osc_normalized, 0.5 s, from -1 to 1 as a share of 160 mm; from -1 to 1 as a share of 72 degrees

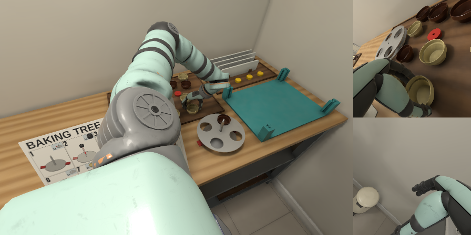R 402 -541 383, 0 0 -100, 100 0 0, 81, tips 13 -10 103, 18 89 104, 3 90 105. L 311 567 39, 0 0 -100, 82 -58 0, 53, tips 13 -6 105, 17 -72 106, 3 -72 105. Base. Head 67 48. Camera 36 72 611, 24 61 -75, 92 -39 -3

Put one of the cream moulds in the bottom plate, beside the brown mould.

[0.001, 0.002, 0.001, 0.000, 0.000, 0.000, -1.00, 0.000, 0.000, 0.000, 0.000, 0.000, 0.000, 0.000, 0.000, 0.000, -0.001, -0.072, 0.188, 0.000, 0.000, 0.014, 0.07, 0.000, 0.000, 0.000, 0.002, 0.011, 0.000, 0.000, 0.006, 0.001, 0.000, 0.000, 0.000, 0.000, 0.000]
